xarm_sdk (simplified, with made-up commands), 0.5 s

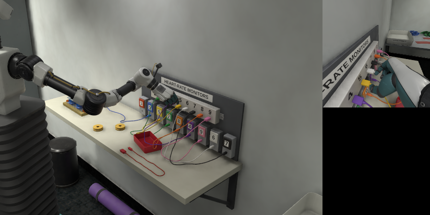R 422 -750 1100, 55 -27 -79, -44 -90 0, 18, tips 15 24 124, 15 70 125, 6 43 74, -10 40 66, -22 40 59. Base. Camera -1207 -1323 1829, 85 34 -41, 37 -93 1
arm.set_servo_cartesian([422.0, -750.3, 1100.1, -179.8, -37.5, -26.2])
arm.set_gripper_position(156)
arm.move_thumb(14.9, 23.7, 124.3)
arm.move_index(15.2, 69.7, 125.4)
arm.move_middle(6.5, 43.1, 73.6)
arm.move_ring(-9.8, 40.4, 65.9)
arm.move_little(-21.6, 39.6, 59.1)
base.move(0.0, 0.0, 0.0)

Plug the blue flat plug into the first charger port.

arm.set_servo_cartesian([409.3, -747.9, 1112.7, -179.7, -32.1, -26.3])
arm.set_gripper_position(154)
arm.move_thumb(14.8, 23.9, 124.3)
arm.move_index(14.6, 69.7, 125.1)
arm.move_middle(6.4, 43.3, 73.5)
arm.move_ring(-9.8, 40.4, 66.0)
arm.move_little(-21.4, 39.5, 58.4)
base.move(-0.1, 0.1, 0.0)
